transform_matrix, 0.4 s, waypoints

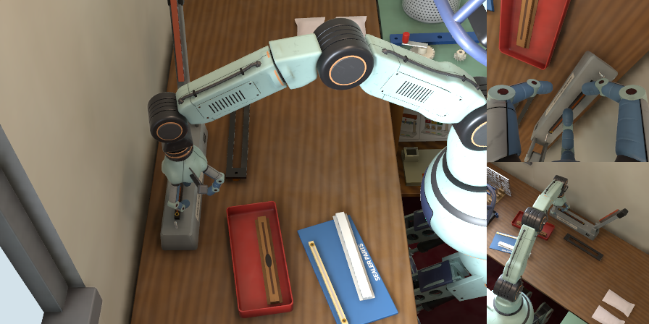R 566 147 119, -7 -1 -100, 99 9 -7, 49, tips 0 -34 138, 28 16 135, -27 16 135. Base. Camera 287 1017 1317, 12 -62 -77, -99 -9 -8
matrix: -0.087 0.994 -0.071 0.566 0.996 0.086 -0.014 0.147 -0.007 -0.072 -0.997 0.119; gripper: 0.049; thumb: 0.000 -0.034 0.138; index: 0.028 0.016 0.135; middle: -0.027 0.016 0.135
base: 0.000 0.000 0.000

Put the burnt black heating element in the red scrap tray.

matrix: -0.056 0.998 0.002 0.601 0.998 0.056 0.000 0.123 0.000 0.002 -1.000 0.128; gripper: 0.054; thumb: 0.000 -0.035 0.136; index: 0.030 0.018 0.136; middle: -0.030 0.018 0.136
